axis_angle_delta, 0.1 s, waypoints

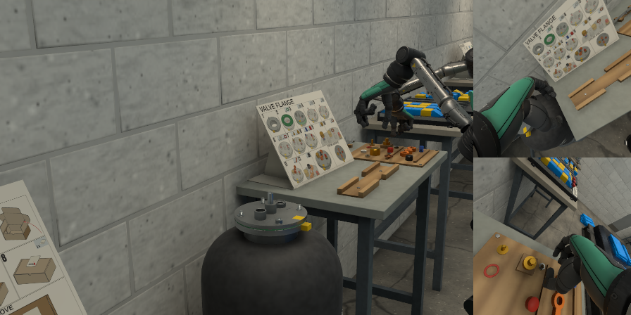R 608 -186 47, 0 0 -100, 11 -99 0, 15, tips 17 26 106, 17 68 108, 6 44 74, -10 40 66, -21 39 59. L 339 399 231, 0 -1 -100, -99 -17 1, 44, tips 15 -17 125, 24 -76 125, 6 -77 125, -10 -40 66, -22 -39 60. Base. Camera -560 1796 567, 71 -66 -26, -69 -73 -3

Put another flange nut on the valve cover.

right position: 0.0 0.0 -2.3; rotation: 0.03 -0.99 0.10 0.4; gripper: 1.6; thumb: 0.0 0.0 0.0; index: 0.0 0.1 0.0; middle: 0.0 0.0 0.0; ring: 0.0 0.1 -0.2; little: 0.0 0.0 0.0
left position: 0.0 -0.1 -0.1; rotation: -0.21 -0.38 -0.90 0.4; gripper: 4.4; thumb: 0.0 0.0 0.0; ring: 0.0 0.0 0.0; little: 0.0 0.0 -0.1
base: 0.0 0.0 0.0
